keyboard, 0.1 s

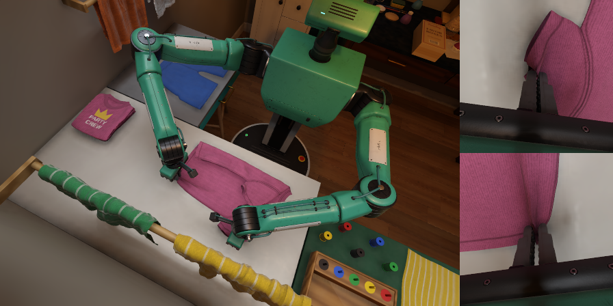R -131 869 377, -1 100 -2, -45 -2 -89, 6. L 104 867 155, 0 100 -1, 46 1 89, 2. Base. Camera 1664, 8 87 49, 100 -9 0

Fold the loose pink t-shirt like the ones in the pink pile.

R> r2 w1 k1 j1 L> d1 r7 w2 k1 x2
